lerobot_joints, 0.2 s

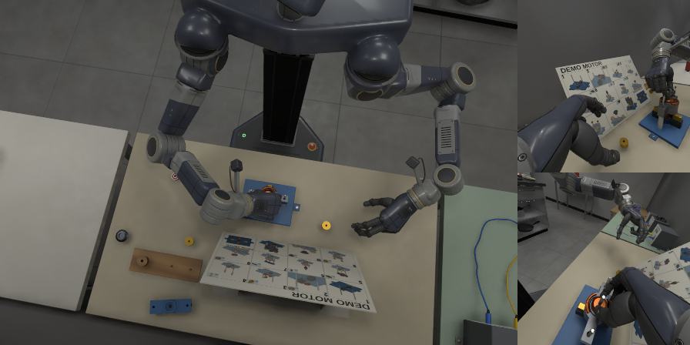R joints 19 56 -56 88 88 -96 -24, 380 14 988, -36 -1 -93, -1 100 0, 5, tips 15 33 124, 15 61 125, 7 43 75, -10 40 66, -21 39 60. L joints 104 69 -91 104 125 -57 -31, 397 286 1011, 6 -62 -78, -89 33 -32, 72, tips 15 -3 125, 23 -90 125, 6 -90 126, -10 -41 66, -21 -39 60. Torso joints 589. Base. Camera 603 33 2010, -27 -6 -96, -18 98 -1
{"right_j1.pos": 19.2, "right_j2.pos": 55.9, "right_j3.pos": -55.6, "right_j4.pos": 87.8, "right_j5.pos": 88.2, "right_j6.pos": -96.3, "right_j7.pos": -23.9, "right_grip.pos": 5, "right_thumb_x.pos": 15.3, "right_thumb_y.pos": 32.7, "right_thumb_z.pos": 124.3, "right_index_x.pos": 15.5, "right_index_y.pos": 61.3, "right_index_z.pos": 124.7, "right_middle_x.pos": 6.6, "right_middle_y.pos": 43.4, "right_middle_z.pos": 74.6, "right_ring_x.pos": -9.7, "right_ring_y.pos": 40.2, "right_ring_z.pos": 66.3, "right_little_x.pos": -21.5, "right_little_y.pos": 39.1, "right_little_z.pos": 59.8, "left_j1.pos": 104.4, "left_j2.pos": 68.8, "left_j3.pos": -91.1, "left_j4.pos": 104.2, "left_j5.pos": 125.4, "left_j6.pos": -57.5, "left_j7.pos": -30.6, "left_grip.pos": 75, "left_thumb_x.pos": 15.0, "left_thumb_y.pos": -2.9, "left_thumb_z.pos": 124.7, "left_index_x.pos": 23.4, "left_index_y.pos": -90.4, "left_index_z.pos": 125.5, "left_middle_x.pos": 6.5, "left_middle_y.pos": -90.1, "left_middle_z.pos": 125.6, "left_ring_x.pos": -10.0, "left_ring_y.pos": -40.5, "left_ring_z.pos": 65.9, "left_little_x.pos": -21.1, "left_little_y.pos": -38.8, "left_little_z.pos": 59.9, "t1.pos": 588.7, "forward.pos": 0.0, "left.pos": 0.0, "turn_left.pos": 0.0}

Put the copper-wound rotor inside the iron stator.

{"right_j1.pos": 18.7, "right_j2.pos": 59.1, "right_j3.pos": -54.3, "right_j4.pos": 88.4, "right_j5.pos": 90.9, "right_j6.pos": -97.4, "right_j7.pos": -21.1, "right_grip.pos": 8, "right_thumb_x.pos": 14.5, "right_thumb_y.pos": 30.1, "right_thumb_z.pos": 124.3, "right_index_x.pos": 15.0, "right_index_y.pos": 62.5, "right_index_z.pos": 124.7, "right_middle_x.pos": 6.0, "right_middle_y.pos": 43.3, "right_middle_z.pos": 74.3, "right_ring_x.pos": -9.8, "right_ring_y.pos": 40.5, "right_ring_z.pos": 66.5, "right_little_x.pos": -21.0, "right_little_y.pos": 39.5, "right_little_z.pos": 59.2, "left_j1.pos": 104.5, "left_j2.pos": 68.9, "left_j3.pos": -91.0, "left_j4.pos": 104.3, "left_j5.pos": 125.5, "left_j6.pos": -57.5, "left_j7.pos": -30.5, "left_grip.pos": 75, "left_thumb_x.pos": 14.9, "left_thumb_y.pos": -2.3, "left_thumb_z.pos": 124.7, "left_index_x.pos": 23.4, "left_index_y.pos": -90.4, "left_index_z.pos": 125.5, "left_middle_x.pos": 6.5, "left_middle_y.pos": -90.0, "left_middle_z.pos": 125.5, "left_ring_x.pos": -10.1, "left_ring_y.pos": -40.6, "left_ring_z.pos": 65.6, "left_little_x.pos": -20.9, "left_little_y.pos": -38.6, "left_little_z.pos": 59.9, "t1.pos": 588.3, "forward.pos": 0.0, "left.pos": -0.1, "turn_left.pos": 0.0}
